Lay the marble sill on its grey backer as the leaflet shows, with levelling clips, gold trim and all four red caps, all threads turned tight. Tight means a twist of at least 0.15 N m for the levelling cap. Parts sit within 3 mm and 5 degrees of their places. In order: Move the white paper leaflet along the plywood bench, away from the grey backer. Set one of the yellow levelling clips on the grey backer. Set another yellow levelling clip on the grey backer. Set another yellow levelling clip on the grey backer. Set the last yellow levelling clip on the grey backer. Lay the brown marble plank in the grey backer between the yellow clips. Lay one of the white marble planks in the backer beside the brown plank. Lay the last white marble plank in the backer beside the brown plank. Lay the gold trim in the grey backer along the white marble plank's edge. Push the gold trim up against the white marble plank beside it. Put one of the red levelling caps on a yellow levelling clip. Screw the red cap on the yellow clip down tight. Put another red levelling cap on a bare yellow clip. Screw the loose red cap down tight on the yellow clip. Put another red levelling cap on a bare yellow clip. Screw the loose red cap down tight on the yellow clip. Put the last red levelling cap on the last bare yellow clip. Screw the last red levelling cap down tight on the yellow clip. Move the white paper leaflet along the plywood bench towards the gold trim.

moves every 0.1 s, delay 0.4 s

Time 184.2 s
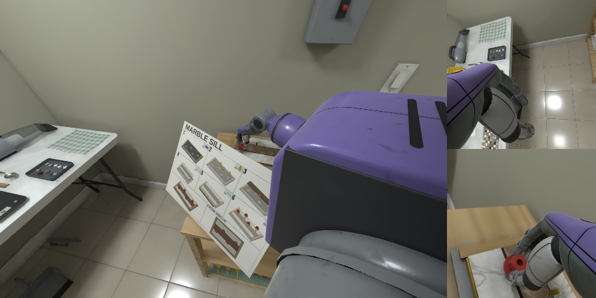C543 R523621391500600499455501589019t515528624i524564626m507560624r489543556e580568311 L362510247515591461532458415030t515476625i523431625m506431625r490460566e410495210 E451541

R499499501500460501500m500501501r501499505
R499499500501463500500i500499500
R499500499501476500500i500499500r500499503
R500499500r500499502
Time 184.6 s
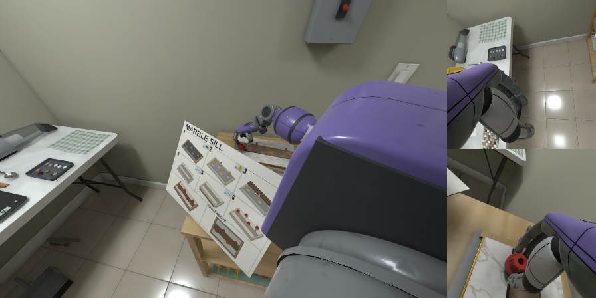C543 R523621391501600499409501541035t515522624i524572625m506571625r489542560e575565317 L362510247515591461532458415030t515476625i523431625m506431625r490460566e411494211 E451541

R501500500500498499500t500501500
hold
hold
R500500501500501500500t500501500i500499500m500498500
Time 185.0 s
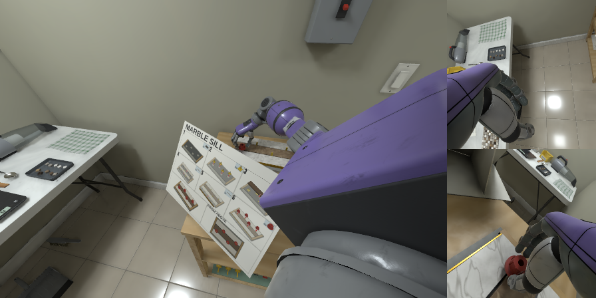C543 R523621391499600500400499494036t515521624i524573625m506573625r490541564e558563325 L362510247515591461532458415030t515476625i523431625m506431625r490460566e411494210 E451541

R500500502500502500500t500506500i500493500m500492500
R500501501501505500500t500511500i500488500m500488500
R500501500501507500500t500504499i500498499m500498499
R501500500500512500500t500499500i500499500m500498500
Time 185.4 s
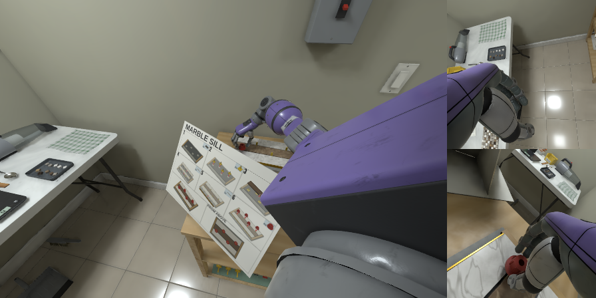C543 R523621391500600500401500490035t515522624i524572625m506572625r490540566e557562326 L362510247515591461532458415030t515476625i523431625m506431625r490460566e411494210 E451541

R501501500500518500500t500502499i500498499m500497499
R501501500500529500500t501508499i499493500m500494499r500500498
R501501500500539500500t501514497i499492499m499493498r500500497
R500501500500545500500i499492498m499494498
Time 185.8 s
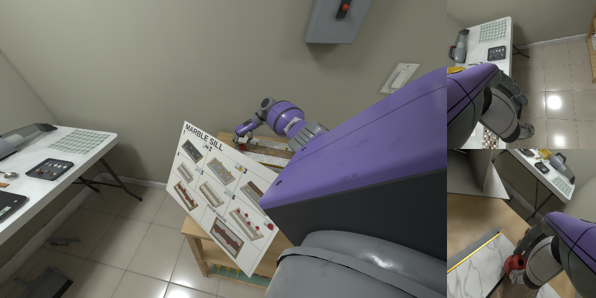C543 R523621391500600501400500498021t515529624i524565625m506565625r490540566e560563325 L362510247515591461532458415030t515476625i523431625m506431625r490460566e411494211 E451541

R499502499500544501500t502512496i499491497m500493497r500500497e523503481
R498502499500544501500t502512497r500500497e505525479
R500501500500547500500m500494498e492536480
R501501500500544500500r500500497
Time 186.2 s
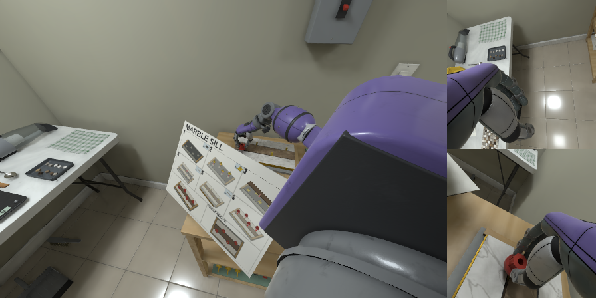C543 R523621391501600500411501545016t514531624i524564626m506562625r490540564e574565318 L362510247515591461532458415030t515476625i523431625m506431625r490460566e411494211 E451541

R500500501501529500500
Rt504513496r500501497
R500500500500502500500t504511497i498494498m500495498
Rt503509498i499495499m500496499r500501498
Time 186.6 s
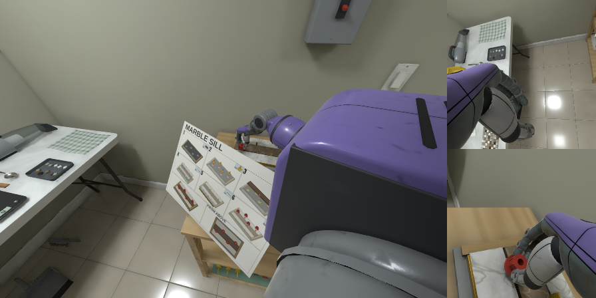C543 R523621391500600500457500590016t514531624i524562625m506561625r490540561e578572310 L362510247515591461532458415030t515476625i523431625m506431625r490460566e410495210 E451541

Rr500501499
R500500500500499500500t502506498i499496499m500498499
R500499500500498500500t500502499i499499499m500499499
R500498500500493499500t500499500i500501500m500501500r500499501
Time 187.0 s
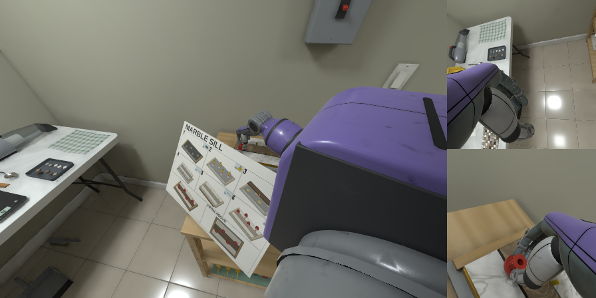C543 R523621391500600500473500596016t515531624i524563625m506561625r490541557e575577308 L362510247515591461532458415030t515476625i523431625m506431625r490460566e410495210 E451541

R499498500499480499500t500499500i500501500m500501500
R499499500499468500500t500498500i500502500m500502500
R501500500500460501500t500498500i500502500m500503500
R501500500500455500500t500494500i500506500m500508500r500500502e494489513
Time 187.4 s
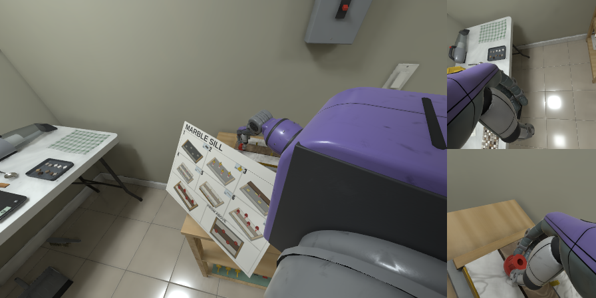C543 R523621391500600500471500596018t515530624i524564625m506561625r490542557e576576308 L362510247515591461532458415030t515476625i523431625m506431625r490460566e410495210 E451541

R500500500500454500500i500506500m500510500r500499505
R499500500500453501500m500507500r500499506
R500499501500456501500r500500505
R500499500500460500500r500500504
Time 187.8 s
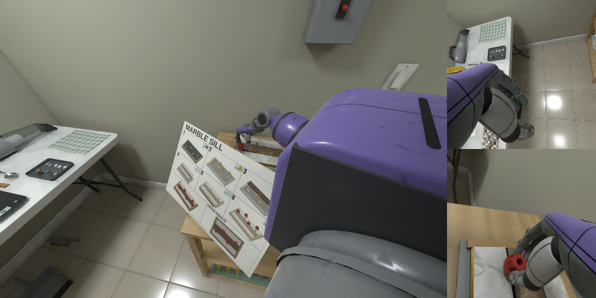C543 R523621391501600500434501575022t515528624i524566626m506564625r490541557e578570311 L362510247515591461532458415030t515476625i523431625m506431625r490460566e410495210 E451541

R499500500500469500500m500499500
R499499500500484500500
R500499500500495499500
hold
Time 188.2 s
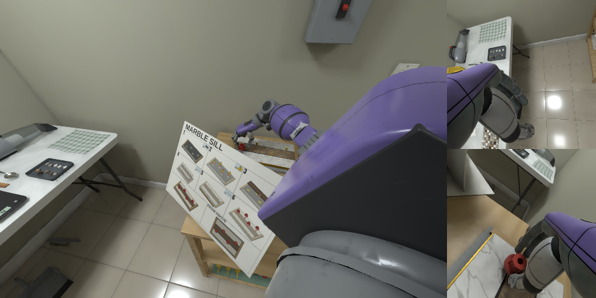C543 R523621391500600500401500511035t515523624i524572626m506572625r490540564e567567320 L362510247515591461532458415030t515476625i523431625m506431625r490460566e411494210 E451541

hold
R500502500501501500500t500503500i500495500m500496500
R500503500501502500500t500509500i500489500m500490500
R500502500500505500500t501501500i500498500m500499500
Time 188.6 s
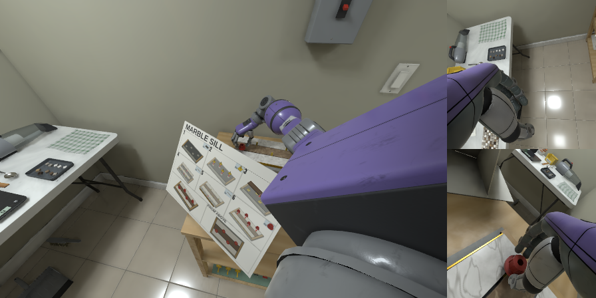C543 R523620391500600500401500489034t515522624i524572626m506572625r490540566e556563326 L362510247515591461532458415030t515476625i523431625m506431625r490460566e411494210 E451541

R500500500500507500500t501506499i499497499m500497499r500501499
R500500500500512500500t501511497i499495498m500495498r500500497
R500501500500518500500t501514497i499492498m500492498
R501501500500530500500t501510498i500494499m500495499r500500497
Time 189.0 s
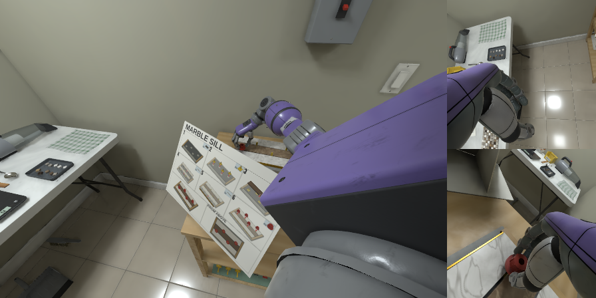C543 R523621391500600500400500491023t515527624i524565626m506566626r490540566e557563326 L362510247515591461532458415030t515476625i523431625m506431625r490460566e411494210 E451541

R501502500500541500500t501511498r500500497
R499502499501547501500t501511497i499493498m499496498r500500497e529517470
R499502499501549501500m499495498r500500497e507534469
R500502500500552500500t503513497i498492498m500494498r500501497e493538473
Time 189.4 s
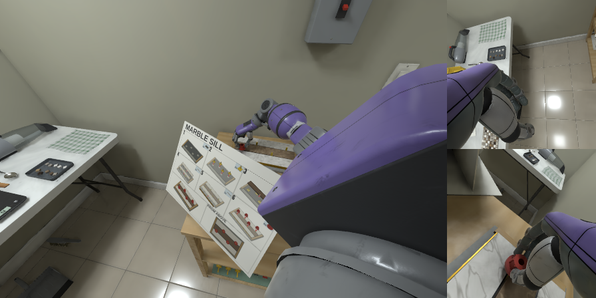C543 R523621391501600500401501514018t515531623i524564625m506564624r490540563e564566322 L362510247515591461532458415030t515476625i523431625m506431625r490460566e411494210 E451541

R500502501500553500500
R500501501501539500500
R501501501501519500500i499494498r500501498
hold
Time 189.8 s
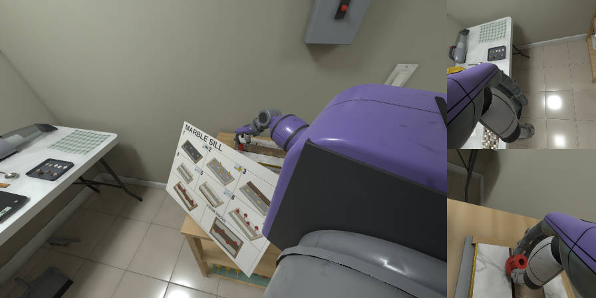C543 R522622391500600500433500574017t514531624i524563625m506564624r490540559e574574311 L361510247515591461532458415030t515476625i523431625m506431625r490460566e410495210 E451541

Rt503511497i499495499
Rr499501499
R500500501500499499500t501506498i499497499m500497499r500501500
R500499501499497499500t499500500i500500499m500501500r500500501
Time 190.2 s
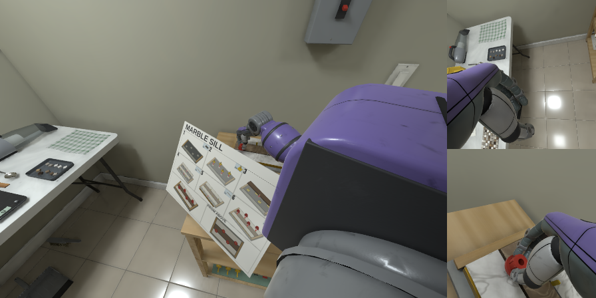C543 R523622391500600501473499596017t515531624i524563625m507563625r490542557e571583305 L362510247515591461532458415030t515476625i523431625m506431625r490460566e410495210 E451541

R500498500499487500500t500499500i500501500
R500499500500474500500t500499500i500502500m500502500r500499500
R500499500500462500500t500498500i500502500m500502500e509483510
R500500500499456500500t500497500i500503500m500503500
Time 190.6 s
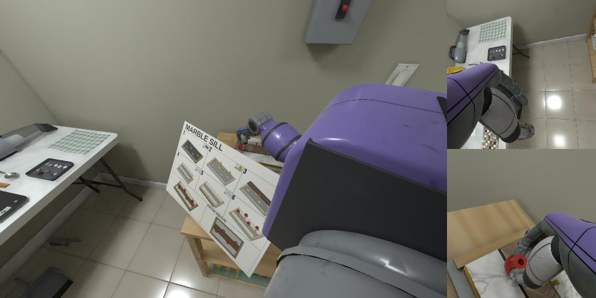C543 R523621391500600500472500596018t515530624i524563625m507563625r490543556e570583305 L362510247515591461532458415030t515476625i523431625m506431625r490460566e410495210 E451541

R500500501499453500500t500493500i500506500m500506500r500499504
R501500501500451501500t500494500r500499505
R500499500500454501500i500504500r500498506
R500499500500459500500r500499506
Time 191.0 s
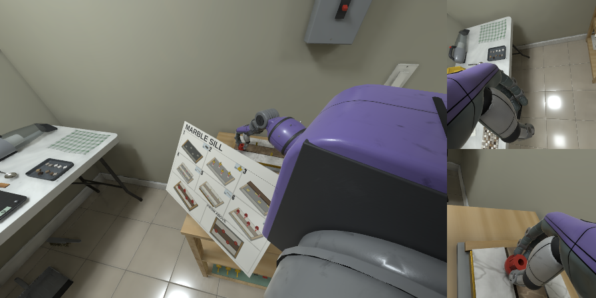C543 R522621391501600500434501575022t515528624i524565625m507566625r490542556e574578308 L362510247515591461532458415030t515476625i523431625m506431625r490460566e410495210 E451541

R500499500500464500500
R500500500500478500500
hold
hold
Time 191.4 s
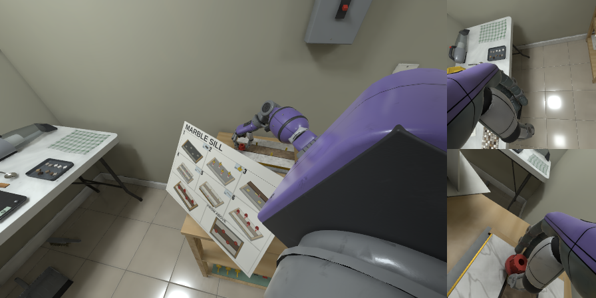C543 R523621391501600500401501516034t515522624i524571625m507571625r490540562e566570318 L362510247515591461532458415030t515476625i523431625m506431625r490460566e410495210 E451541

Rr500500501
Rt500503500i500498500m500498500
R499500500500501501500t500509500i500492500m500492500
R500501500500502501500t500504500i500496500m500497500
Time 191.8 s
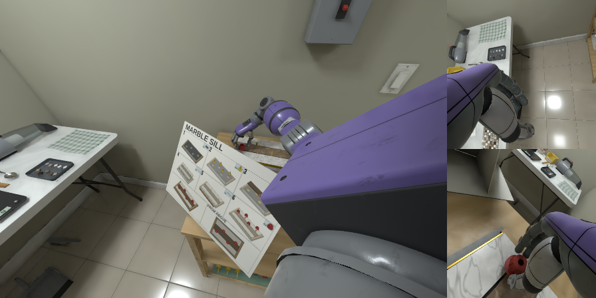C543 R523621391501600500401501489035t515522624i524572625m507571625r490540565e555564326 L362510247515591461532458415030t515476625i523431625m506431625r490460566e410495210 E451541

R500501500500504500500t500505499m500498500r500501499
R500500501500507500500t500501500i500498500m500498500r500501500
R500501500500512500500t500503500i500496500m500496500
R500501500500518500500m500495500
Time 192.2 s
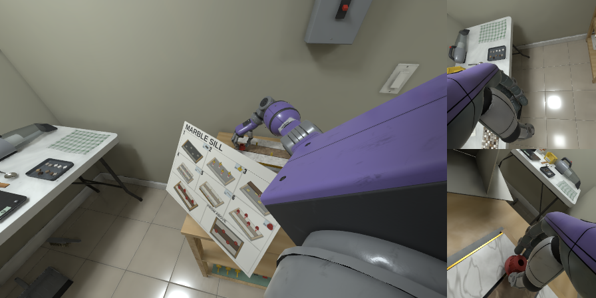C543 R523621391500600500400500491025t515527624i524567625m507567625r490540566e555564326 L362510247515591461532458415030t515476625i523431625m506431625r490460566e410495210 E451541

R500501500500531500500t500504500i500495500m500496500
R501501500500543500500t501504499i499499500m500499500e536519470
R500501499501549500500t502510497i499497499m499498499r500500497e526524467
R500502499501551500500t502514496i499495498m499495498e512526471
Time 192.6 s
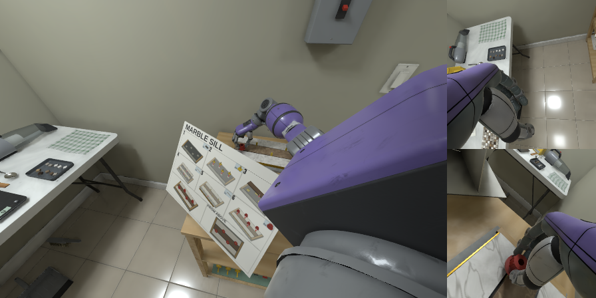C543 R523622391500600500400500505020t515529624i524564625m507564625r490541566e559566323 L362510247515591461532458415030t515476625i523431625m506431625r490460566e410495210 E451541

R500501500500552500500r500500497
R500501501500552500500t502513497i499492498m500493498r500500497
R500500501501537501500
R500500501501516500500t502513496m500494498r500500497
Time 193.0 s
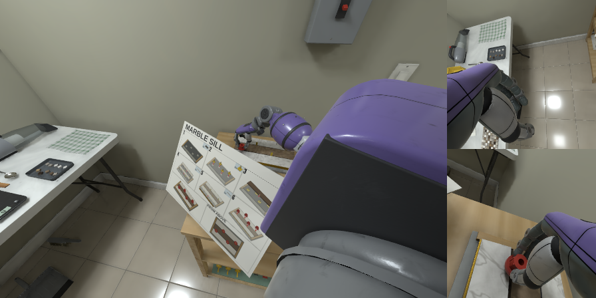C543 R522621391501600500417501555018t515530624i524564626m506563625r490541566e572574312 L362510247515591461532458415030t515476625i523431625m506431625r490460566e410495210 E451541

Rt502512496i499494498m500496498r500500497
Rt502509497i499495498m500497498
Rt502508498i499496499m500498499r500500498
R500499500500498500500t501504500i500498500m500499500r500501500
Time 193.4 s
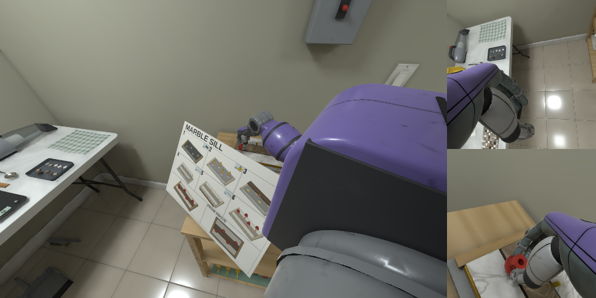C543 R523622391499600500472499596016t514531624i524563625m506562625r490541561e571583306 L362510247515591461532458415030t515476625i523431625m506431625r490460566e410495210 E451541

R500498500500495500500t500500501i500500501m500500501r500500501
R500498500500485500500t500499500i500501500m500501500r500500502
R500499500500471500500t500499499i500502499m500502499e509488506
R500500500500461500500t500498499i500502499m500503499
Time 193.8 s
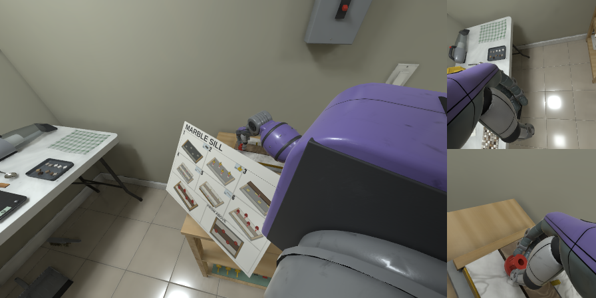C543 R523622391500600500473500596017t514530624i524563625m506562625r490541558e570583305 L362510247515591461532458415030t515476625i523431625m506431625r490460566e410495210 E451541

R500500500499454500500t500496500i500505500m500505500
R501499501499451500500t500494500i500507500m500507500r500499503
R501499501500451500500r500499504
R500500500500455501500r500499504
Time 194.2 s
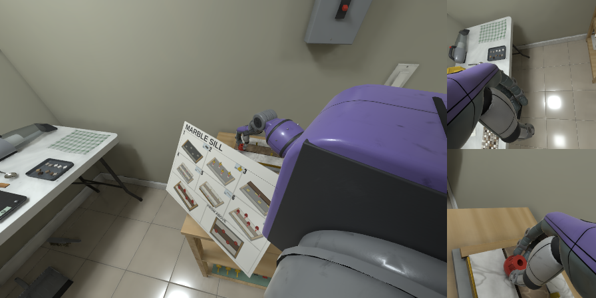C543 R522621391500600500445500584021t515528624i524565625m506564625r490541560e573580307 L362510247515591461532458415030t515476625i523431625m506431625r490460566e410495210 E451541

R499500500500461501500r500500503
R500499500500466500500
R500500499500480500500
Rr500500501
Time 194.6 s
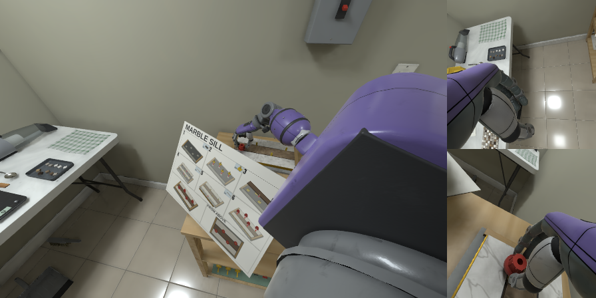C543 R523621391501600500404501529033t514523624i524572625m506571625r490540563e569571316 L362510247515591461532458415030t515476625i523431625m506431625r490460566e410495210 E451541

R500500500500499499500
hold
R500500500
hold
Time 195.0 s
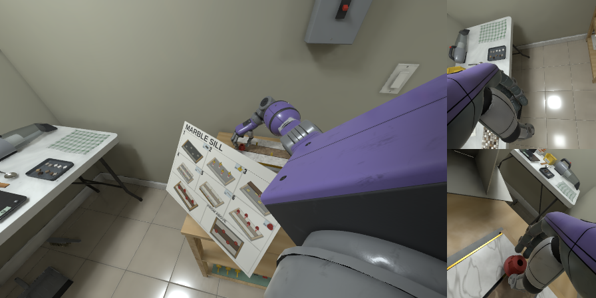C543 R523621391499600500401499489034t514522624i524572625m506571625r490540565e555564326 L362510247515591461532458415030t515476625i523431625m506431625r490460566e411495210 E451541

hold
R500501501501501500500t501502500i499497500m500498500
R500502501501502501500t501508500i499491500m500492500
R501501500500504501500t501503500i500496500m500497500
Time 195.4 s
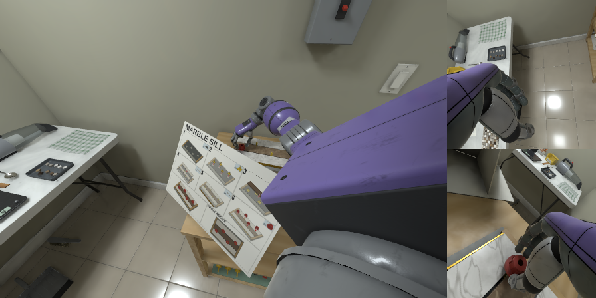C543 R523621391500600500401500489034t514522624i524572625m506571625r490540566e554564326 L362510247515591461532458415030t515476625i523431625m506431625r490460566e410495210 E451541

R500501500500507500500t500505500i500498500m500499500r500500499
R500501500500512500500t499500500i500498500m500499500r500501500
R500501500500518500500t500503500i500495500m500496500r500500501
R501501500500531500500t500503500r500500501
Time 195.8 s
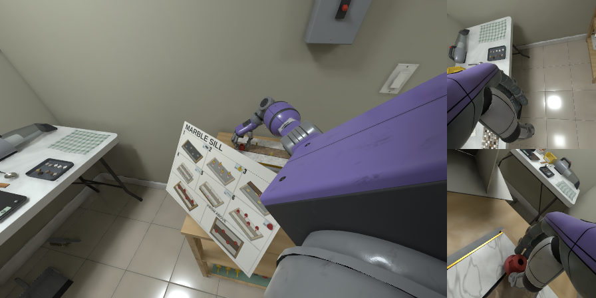C543 R523622391499600500400499491025t515527624i523567625m506567625r490540566e555564326 L362510247515591461532458415030t515476625i523431625m506431625r490460566e410495210 E451541

R501501500500543500500t500504500i500496500m500499500e535519470
R500501499500549500500t500502499i500498499r500500499e524525468
R500501500500551501500t501507498i499496498m500498499r500500498e511527471
R500501501500553501500t502512497i498494498m500495498r500500497
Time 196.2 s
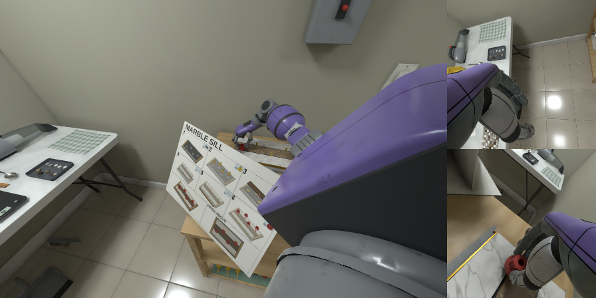C543 R523622391500600500401500514021t515528624i524564625m506565625r490540566e562568322 L362510247515591461532458415030t515476625i523431625m506431625r490460566e410495210 E451541

R500501501500553500500t503513496i498493498m500494498r500500497e490524484
R500500501501537500500t503512497i499492498r500500497
R500499501501515500500r500500497
Rt502510497i499493498m499496499r500500497
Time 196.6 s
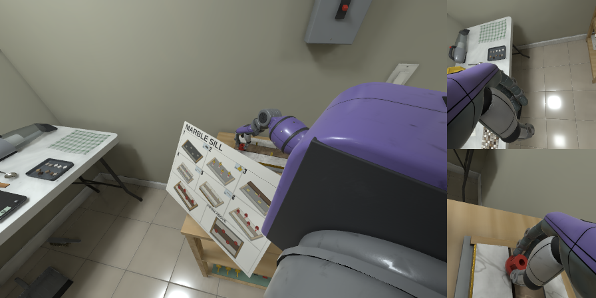C543 R523622391500600500436500576018t514530624i524563625m506564624r490540565e572577309 L362510247515591461532458415030t515476625i523431625m506431625r490460566e410495210 E451541

Rt502508498i499495499m499498500r500500497
Rt502507498m500498500
R500499500500498500500t501503499i500498499m500499499r500500501
R500498500499496500500t500499500i500500499m501500500
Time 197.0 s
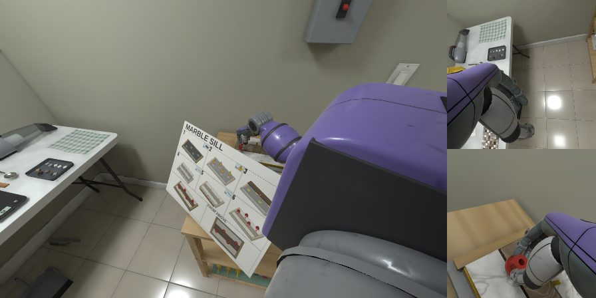C543 R523621391500600501473499596017t515531624i524562625m507563624r490540561e569584305 L362510247515591461532458415030t515476625i523431625m506431625r490460566e411494210 E451541

R500497500499485500500i500501500m500501500
R500498500500471500500t500499500i500502500m500502500
R501500500500460500500t500498500i500503500m500503500
R501501500500455500500t500496500i500505500m500505500
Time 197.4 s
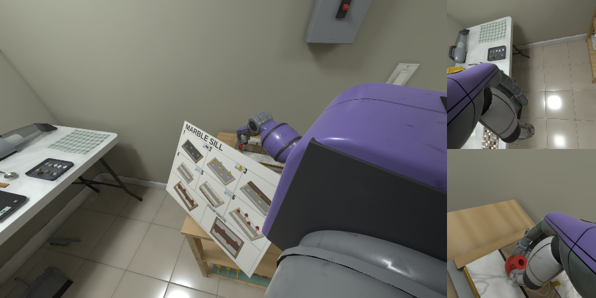C543 R523621391500600501472499596018t515530624i524563625m506563625r490540559e569584305 L362510247515591461532458415030t515476625i523431625m506431625r490460566e411494210 E451541

R500500501500452500500t500494500i500506500m500507500r500500503e488482522
R500500500500452500500i499505500r500500504
R499499500500455501500r500500504
R500500500500460500500
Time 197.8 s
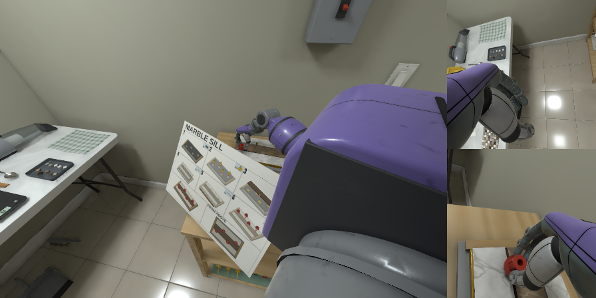C543 R523621391500600500438500578022t515528624i525565625m506565625r490540561e573578308 L362510247515591461532458415030t515476625i523431625m506431625r490460566e411494211 E451541

R500499500500466500500
R500499500500480500500r500500501
hold
hold
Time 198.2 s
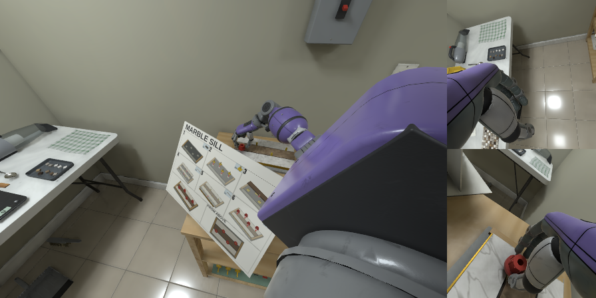C543 R523621391500600500402500521034t515523624i524571625m506571625r490540564e565570319 L362510247515591461532458415030t515476625i523431625m506431625r490460566e410495210 E451541

hold
hold
hold
R500502500t500505500i500495500m500495500
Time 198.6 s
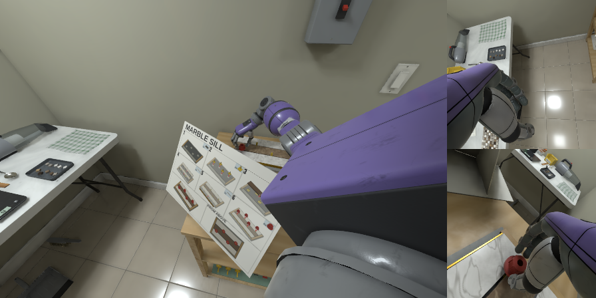C543 R523621391500600500401500489034t515522624i524571625m506572625r490540566e554564326 L362510247515591461532458415030t515476625i523431625m506431625r490460566e411495210 E451541

R500503500500502500500t500511500i500489500m500489500
R500502500500505500500t500505500i500494500m500495500
R500500500500507500500t501504500i500499500r500500499
R501500500500511500500t501509498i499498499m500498499r500500497
R500501500500518500500t502514496i499495498m500495498
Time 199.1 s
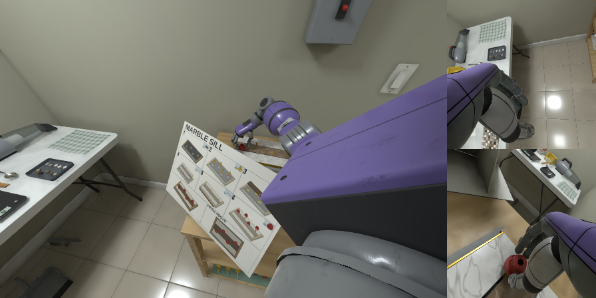C543 R523622391500600500401500490029t515524624i524569625m506569625r490540566e554564326 L362510247515591461532458415030t515476625i523431625m506431625r490460566e410495210 E451541

R500501500500531500500t501512496i499494498r500500497
R500501500500543500500t501508498i499494499m500496499r500500497
R499501500500549500500t501509498i499493499m500495499e528521469
R499501500501550500500t501511497i499492498r500500497e511526471
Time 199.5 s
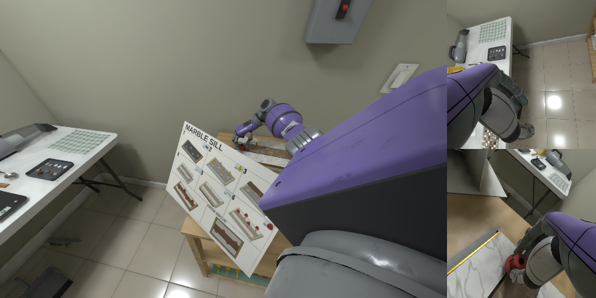C543 R523622391500600500400500504019t515531624i524565625m506565625r490540564e558567324 L362510247515591461532458415030t515476625i523431625m506431625r490460566e410495210 E451541

R500501500501553500500
R500501500500553500500t501514496m499495498r500501497e489525483
R500501501500538501500
hold
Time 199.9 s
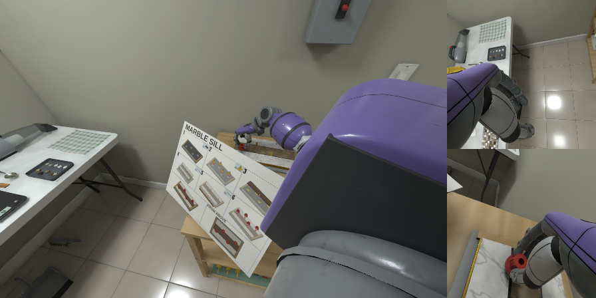C543 R523622391501600500421501562018t515531624i524564625m507563625r490540561e571574313 L362510247515591461532458415030t515476625i523431625m506431625r490460566e410494211 E451541

R500500501500503500500i499493498r500501498
hold
hold
R500499501500498499500t501512497i499495499r500501500
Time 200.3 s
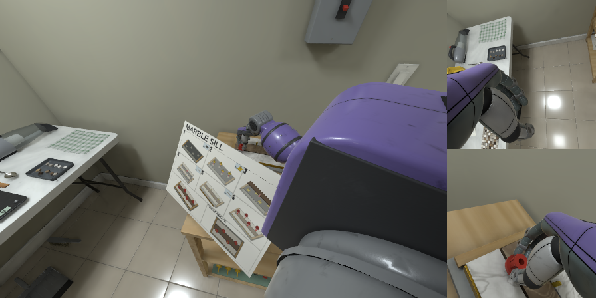C543 R523622391500600500472500596018t515531624i524564625m506563624r490541558e569584305 L362510247515591461532458415030t515476625i523431625m506431625r490460566e411495211 E451541

R500498501500493499500t501505499i500498500m500498500
R500498500500481500500t500499500i500501500m500501500r500500501
R500499500499469500500t500499500r500499500
R500499500499460500500t499498500i500502500m500502500
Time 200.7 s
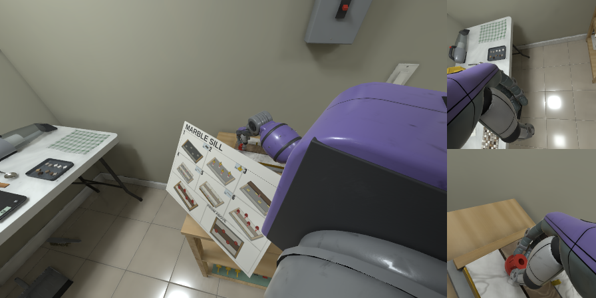C543 R523622391500600500473500596017t515531624i524563625m506563625r490542556e569584305 L362510247515591461532458415030t515476625i523431625m506431625r490460566e411495210 E451541

R500500500499453500500t499498500i500502500m500503500
R500500501500452500500t500496500i500504500m500505500r500500501e486482523
R500499501500452501500t500494500i500505500m500506500r500499505
R500499500499457501500i500505500r500498506
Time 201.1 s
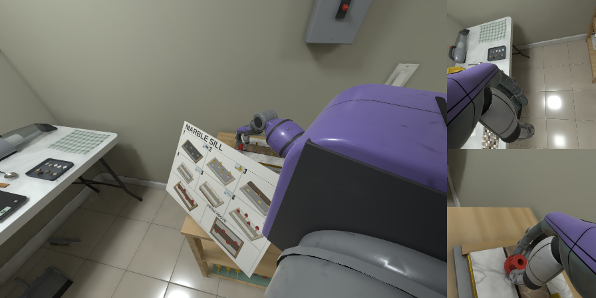C543 R523621391501600500442501581020t515529624i524565625m506564625r490542556e572580307 L362510247515591461532458415030t515476625i523431625m506431625r490460566e411495210 E451541

R501500500500461500500r500498506
R500500500500468500500r500500505
R500500500500482500500
R500499500
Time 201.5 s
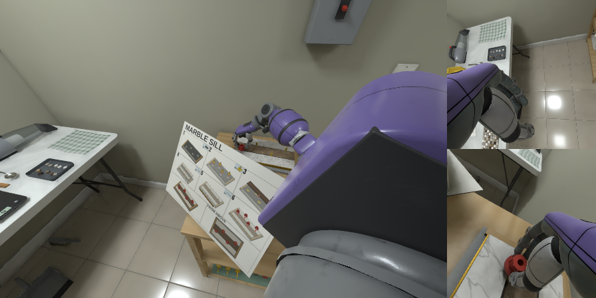C543 R522622391501600500403501526030t515524624i524569625m506570625r490541559e567572317 L361510247515591461532458415030t515476625i523431625m506431625r490460566e410495210 E451541

Rr500500501
hold
R500500501500501500500t500504500i500496500m501497500
R500501500500502500500t500510500i500490500m501491500
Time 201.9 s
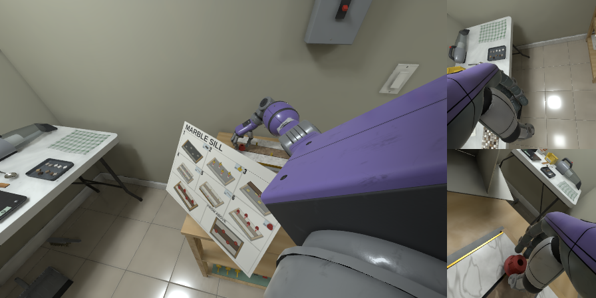C543 R523622391500600500401500489034t515522624i524572625m506571625r490541565e554564326 L361510247515591461532458415030t515476625i523431625m506431625r490460566e410495210 E451541

R500501500500503500500t501502500i499499500m500499500
R501501500500505500500t501507498i499497499m500497499r500500499
R501501500500508500500t500502500i500496500m500497500r500500501
R500501500500513500500i500496500
